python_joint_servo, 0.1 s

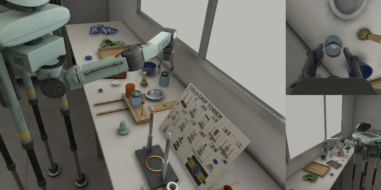R joints -34 103 -99 52 -74 92 -19, 557 583 96, 0 0 -100, -97 -25 0, 61. Torso joints 611. Base. Camera 903 -628 785, -31 76 -57, 92 40 4
arm.servo_j([-0.602, 1.797, -1.722, 0.907, -1.298, 1.597, -0.329])
arm.gripper.move(0.061)
torso.move(0.611)
base.move(0.000, 0.000, 0.000)

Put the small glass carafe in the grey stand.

arm.servo_j([-0.599, 1.795, -1.723, 0.912, -1.300, 1.593, -0.327])
arm.gripper.move(0.040)
